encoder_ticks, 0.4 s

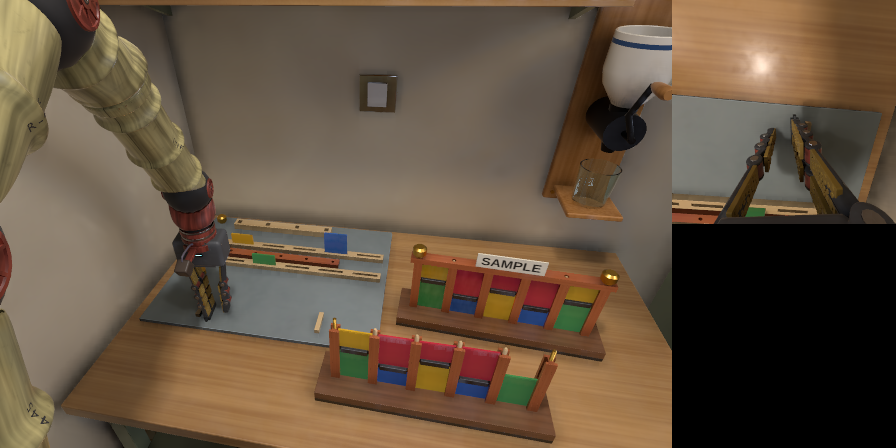R joints -45 17 38 91 1 34 6, 414 383 859, 0 1 -100, -61 79 1, 26. Torso joints 217. Base. Camera 119 -228 1490, 61 55 -57, 66 -75 -2
1539,2238,2481,3084,2056,2433,2119,26,217,0,0,2048

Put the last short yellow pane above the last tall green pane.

1552,2239,2484,3085,2053,2428,2109,26,216,0,0,2048
